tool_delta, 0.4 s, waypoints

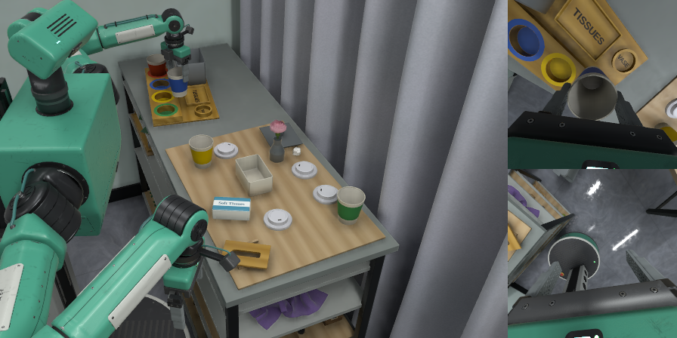R -121 820 621, -1 100 0, -19 0 -98, 110. L -274 924 1702, 1 100 0, 75 0 -66, 71. Base. Camera 1080, 0 63 78, 100 -1 0

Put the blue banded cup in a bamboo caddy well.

R500500500500500500500 L540347513501499496498 B500500500
